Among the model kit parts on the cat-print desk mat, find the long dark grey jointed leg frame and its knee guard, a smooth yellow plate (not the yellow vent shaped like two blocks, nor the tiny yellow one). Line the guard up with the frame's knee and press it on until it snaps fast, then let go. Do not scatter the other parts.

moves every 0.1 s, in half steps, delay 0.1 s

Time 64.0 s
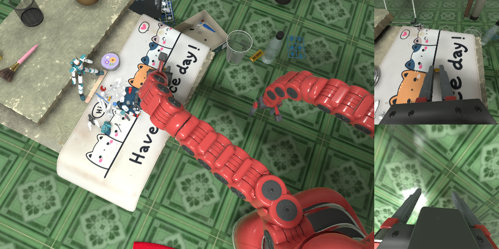C571 R593804369500600500599500512080e616700343 L492753394513570571598500482013e518703309

L428478420510486499500
L424490413512486498500
L423496411512486498500e472522433
R500498500 L424500413513486500500e472528433
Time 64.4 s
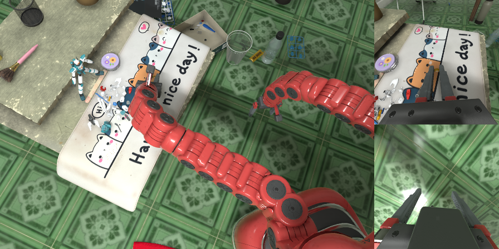C571 R593804369500600500599500512080e616700343 L482750383508565575599500490013e516705301

L431504423511488501500
L441508435508488499500
L458510453506492500500
L473508469
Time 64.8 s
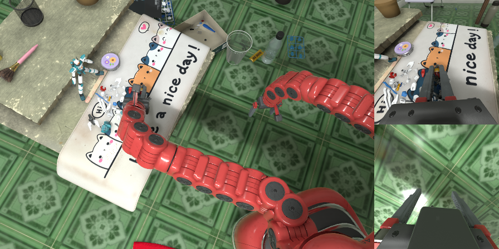C571 R593804369500600500599500511080e616700343 L471751370503561579600500496013e512708291

L486504483503498501500
L493500492502498499500
hold
hold
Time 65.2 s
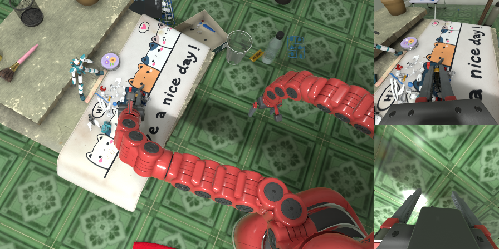C571 R593805369500600500599500512080e616700343 L467752367501559581600500499013e511710288

hold
hold
hold
hold
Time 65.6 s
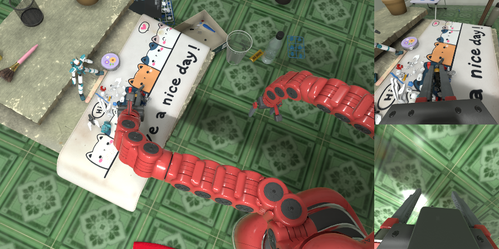C571 R593805369500600500599500512080e616700343 L467752366501559581600500499013e511709288

hold
hold
hold
hold
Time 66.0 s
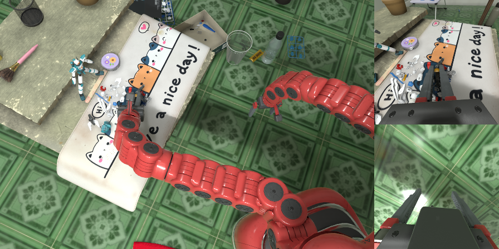C571 R593805369500600500599500512080e616700343 L467752366501559581600500499013e511709288

hold
hold
hold
hold
